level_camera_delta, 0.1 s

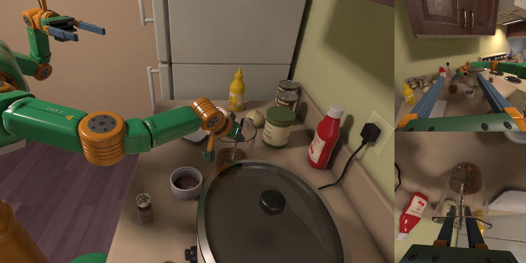R 114 427 551, 43 71 56, -83 5 56, 22. L -299 173 684, 87 7 -49, -49 -5 -87, 80. Camera 544, 0 59 81, 100 0 0

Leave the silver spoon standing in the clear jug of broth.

R485471483500500500500 L500500499500500500500
